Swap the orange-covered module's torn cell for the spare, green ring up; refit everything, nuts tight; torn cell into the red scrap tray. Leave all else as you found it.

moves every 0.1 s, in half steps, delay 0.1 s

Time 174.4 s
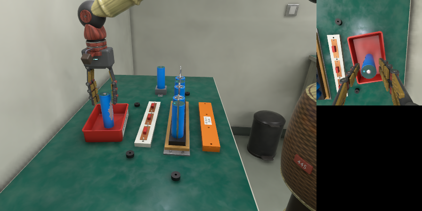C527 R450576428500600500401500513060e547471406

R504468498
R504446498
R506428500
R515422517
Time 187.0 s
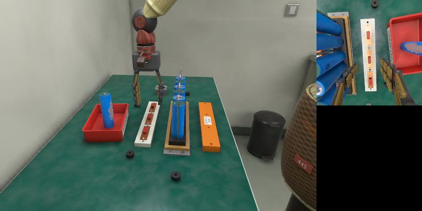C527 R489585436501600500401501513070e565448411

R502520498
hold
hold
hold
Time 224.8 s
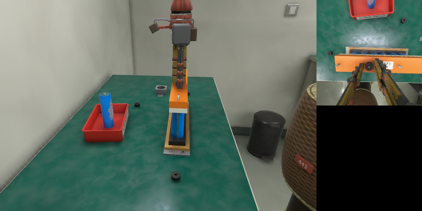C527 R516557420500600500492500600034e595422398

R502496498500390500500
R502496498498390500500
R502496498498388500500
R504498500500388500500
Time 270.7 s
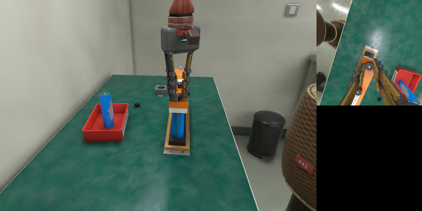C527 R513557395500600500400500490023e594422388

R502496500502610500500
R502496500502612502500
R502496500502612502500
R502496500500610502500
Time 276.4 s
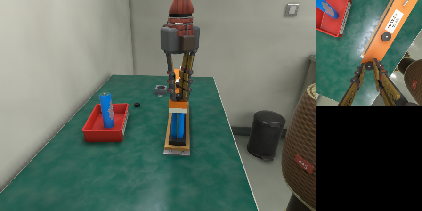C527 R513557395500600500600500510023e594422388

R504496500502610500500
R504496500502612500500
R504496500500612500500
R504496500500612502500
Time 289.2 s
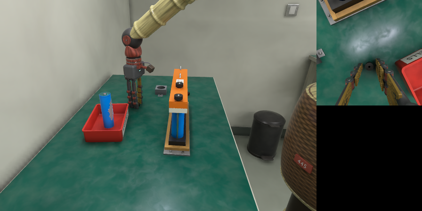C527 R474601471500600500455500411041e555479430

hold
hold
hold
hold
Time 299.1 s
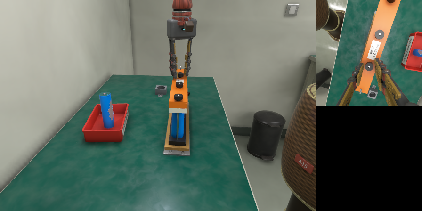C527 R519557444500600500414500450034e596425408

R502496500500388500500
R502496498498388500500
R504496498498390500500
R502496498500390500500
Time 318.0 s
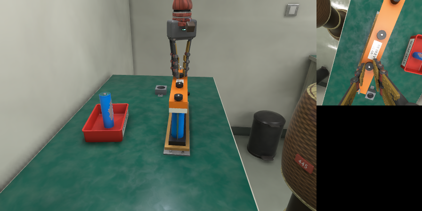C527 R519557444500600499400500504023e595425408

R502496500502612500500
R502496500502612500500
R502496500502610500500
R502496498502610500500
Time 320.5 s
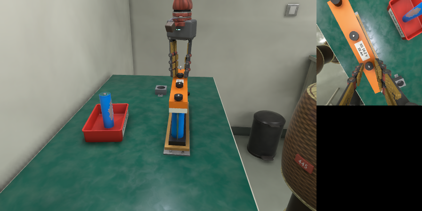C527 R519557444500600500402500521034e595424408

R504498498500388500500
R504496498500390500500
R502496498500390500500
R502496498500390500500
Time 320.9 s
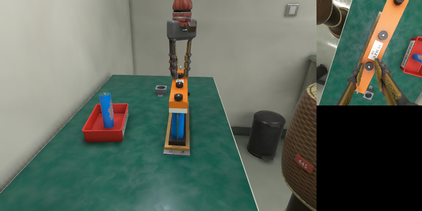C527 R519557444500600500419500441034e595424408

R502496498500390500500
R502496498500390500500
R504496498500390498480
R504496500500390498500
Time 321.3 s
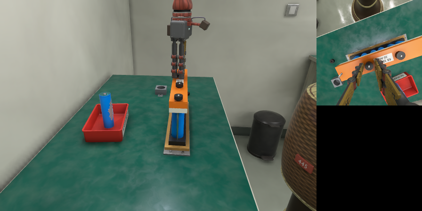C527 R519557444500600500478500402034e595424408

R502498500500396500500
R502498498500436500500
R502496498500478500500
R502496498
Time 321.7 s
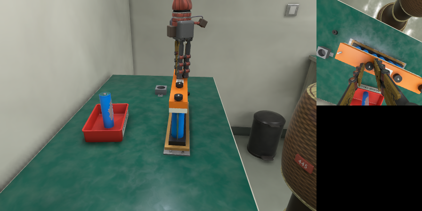C527 R519557444500600500537500407024e594425408

hold
hold
hold
R502496498500546502500
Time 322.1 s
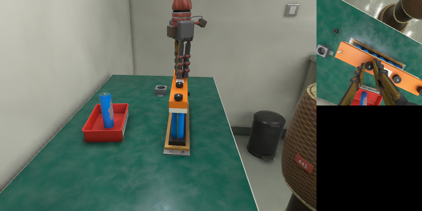C527 R519557444500600500537500407023e594425408

R502496498500592502500
R502496498500608500500
R502496498502610500500
R502496498502612500500
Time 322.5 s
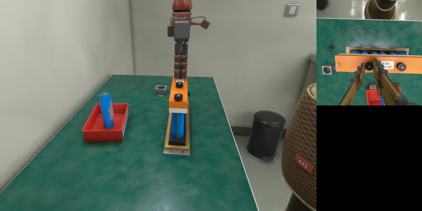C527 R519557444500600500464500407023e594425408

R502496498502610500500
R502496498502610500500
R502496498502610500500
R502496498502610500500
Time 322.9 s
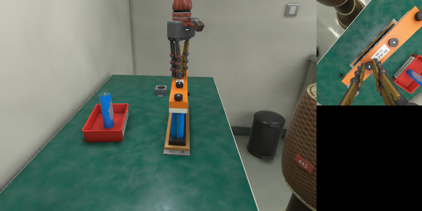C527 R519557444500600500407500464023e594425408

R502496498502610500500
R502496498502612500500
R502496498502612500500
R500496498502612500500
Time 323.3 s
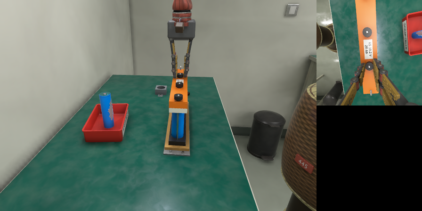C527 R519557444500600500406500535023e594425408

R500496498500612502500
R500496500500614502500
R502496500502606502500
R504496500502566500500
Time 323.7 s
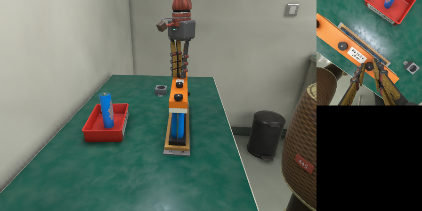C527 R519557444500600499462501592023e594425408

R504496498502526500500
hold
hold
R504496498500502500518
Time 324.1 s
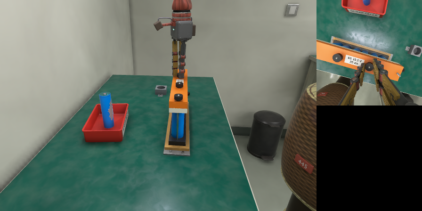C527 R519557444500600500480500598023e595425408

hold
hold
hold
hold
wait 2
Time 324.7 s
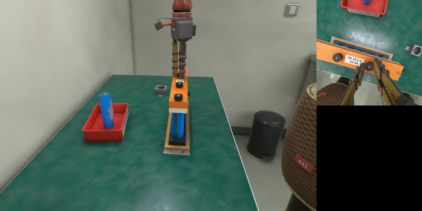C527 R519557444500600500480500598040e595425408

hold
R502494500500500500506
R504476500
R504458504500496500500
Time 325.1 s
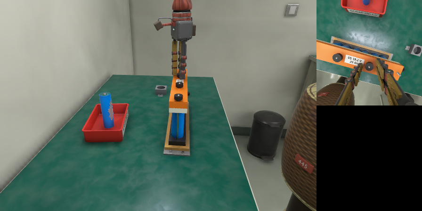C527 R519557444500600500480500598047e595424408

R509448522500476500500
R518454549500454500500
R525466577500440500500
R528478595500432500500
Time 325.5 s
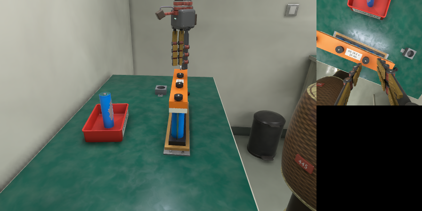C527 R521547452500600500458500591047e599422411

R531488602500430500500
R531494602500428500500
R534504600500428498500
R532518596502428500500
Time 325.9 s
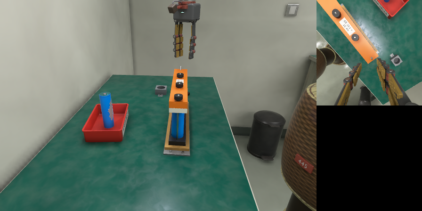C527 R528546477500600499414501551047e600425421

R528542587502428500500
R525562577502426500500
R521580561502426500500
R516590547502428500500
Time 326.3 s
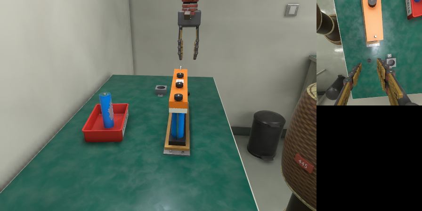C527 R533557493500600499400500505047e597433433

R513598531502430500500
R509598518502430502500
R506590508502436502500
R504576504502446502500
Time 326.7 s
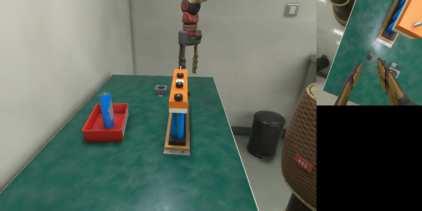C527 R535578500500600499411500454047e591445442

R502560500502460502500
R502542498502470502500
R502520498502484500500
hold
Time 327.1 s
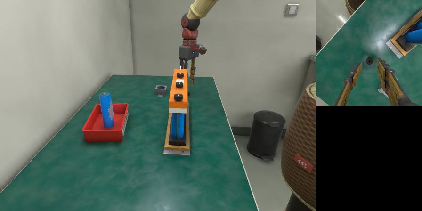C527 R535591501500600500427500431047e589450445

R502496498
hold
R502498498500500500494
R502510498
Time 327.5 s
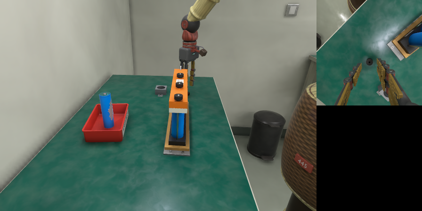C527 R535591501500600500428500431047e588450445

R502524498
R502532496
R502532498
R502526498
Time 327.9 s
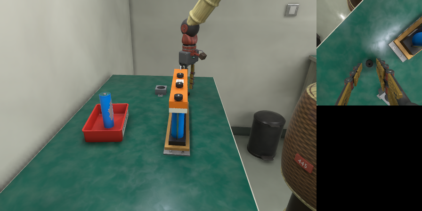C527 R535597500501600500428500431041e586455447

R504516498
R504506498
hold
hold
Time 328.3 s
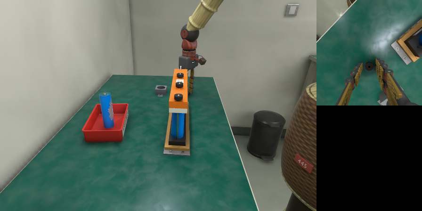C527 R535601500500600500428500431041e586456447

R502496498500500502473
R502498498
Re487502511
hold
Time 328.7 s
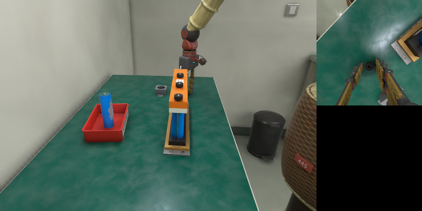C527 R535601500500600500428500431040e586456448

hold
hold
hold
R502496498
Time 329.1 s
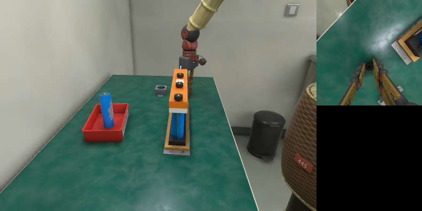C527 R535601500500600500428500431024e586456448

hold
hold
R502478498500496500500
R502456498500486500500
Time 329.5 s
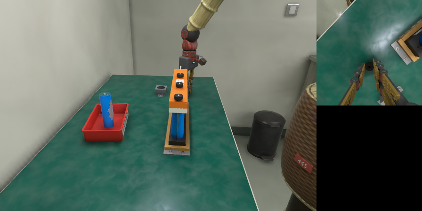C527 R535599500500600500429500429023e586455447

R502434498500456500500
R502424496500426500500
R500416496500406500500
R498412494498398498500
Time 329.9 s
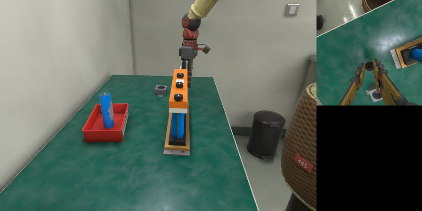C527 R535582500499600500480500402023e590446443

R496410490498394498500
R495408486500394498500
R495410480500394500500
R493412474498394500500
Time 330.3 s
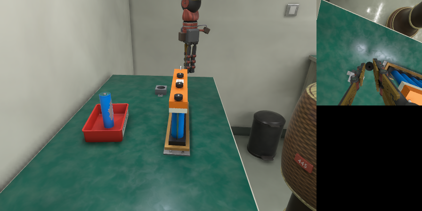C527 R533563496500600501556501417023e595436436

R490416465498394498500
R484422457498394498500
R478432445498392500500
R475444435498392500500
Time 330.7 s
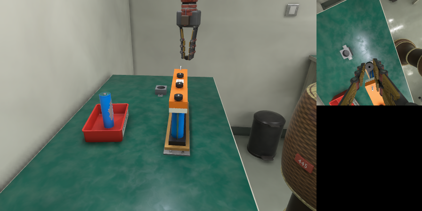C527 R530549488500600500596500473023e598428427

R473464427498394500500
R471482425498398500500
R475504431498406500500
R482520445498420500500
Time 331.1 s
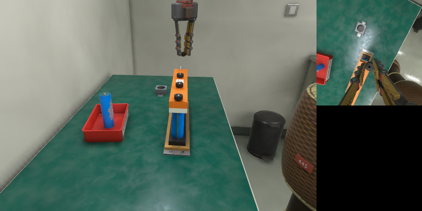C527 R523546471501600500584499554023e598425419

R491530470498446502500
R498526490500472502500
R504516498500490502500
hold
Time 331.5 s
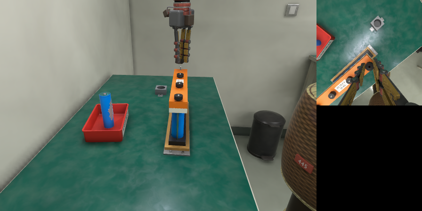C527 R522552469500600500572500569023e596426419

R502496496500500500500
R502494496
R502496498
hold
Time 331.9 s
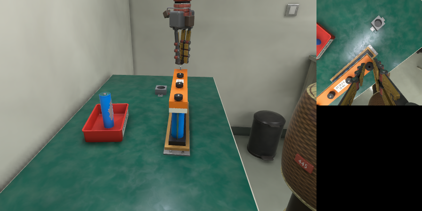C527 R522552468500600500572500569023e595426418

R504500500
R504504500
R502506498
R502504498
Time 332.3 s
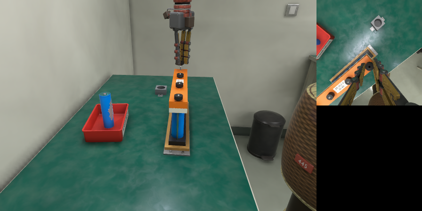C527 R522553469500600500572500569023e595427419

R502502498
R502504498
hold
hold
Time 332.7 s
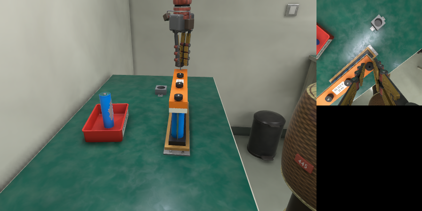C527 R522554469500600500572500569023e594427419

hold
R504500498
R504506498
R502508498
R502506498500508500500
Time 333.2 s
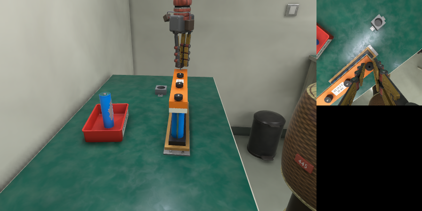C527 R522556469500600500572500569023e594428420

R502502498500546500500
R502498500502588500500
R502498500502606500500
R502498500502610500500
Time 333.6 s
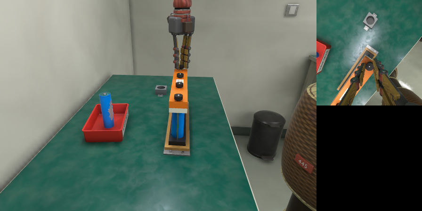C527 R522557469500600500595500532023e594428420

R502498498502612500500
R502498498502612500500
R502498498500610500500
R502498498500610502500
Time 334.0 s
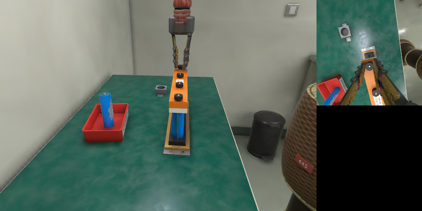C527 R522557469500600500582500442023e594428420

R502498498502612502500
R502498498502612500500
R502498498502610500500
R502498498502610500500
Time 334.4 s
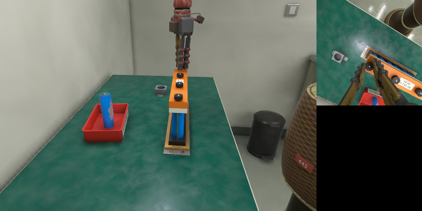C527 R522557469500600500522500402023e594428420

R502498498502612502500
R500498498502612502500
R500498498502612500500
R500498498502610500500
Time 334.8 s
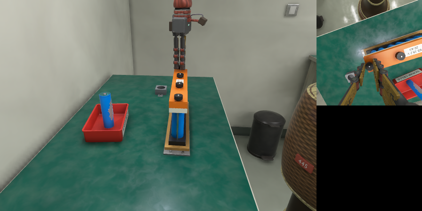C527 R522557469500600500442500418023e594429420

R500498498502610500500
R500498498502612500500
R500498498502612500500
R500498500502610500500
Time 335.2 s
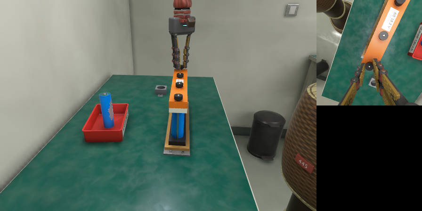C527 R522557469500600500400500499023e594429420

R500496500502610500500
R500496500502612500500
R500496500502612500500
R500496500502612500500
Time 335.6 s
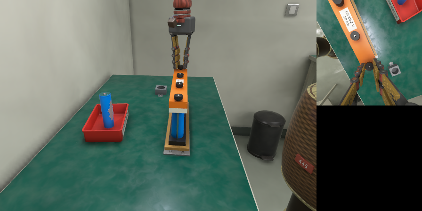C527 R522557468501600499432501573023e594429420

R500496500502610502500
R500496500504610500500
R502496500504612500500
R502496500502604500511
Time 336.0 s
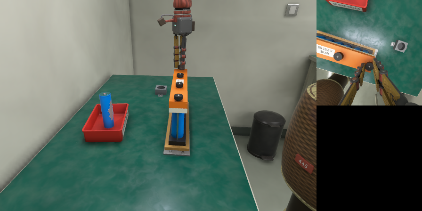C527 R522557468501600499509501600023e594429420

R502496500502564502500
R502496500502524502500
R502496500502504500500
hold
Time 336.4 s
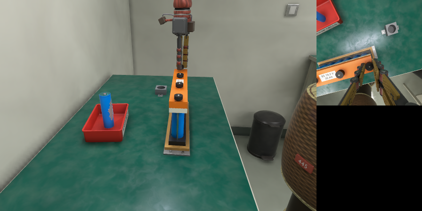C527 R522557469500600499538500593032e594429420

Re492494502
hold
hold
hold
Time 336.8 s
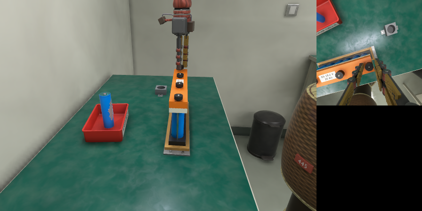C527 R522557469500600500537500593034e594428420

hold
R502498498500454500500
R502496498500406500500
R502496498500390500500
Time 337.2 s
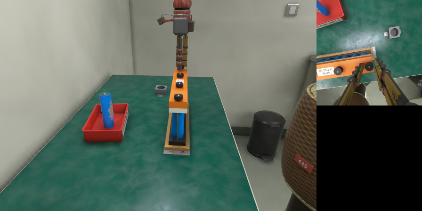C527 R522557469500600500504500600034e593428420

R504496498500390500500
R504496498498388500500
R502496500498388500500
R502496500500390500500
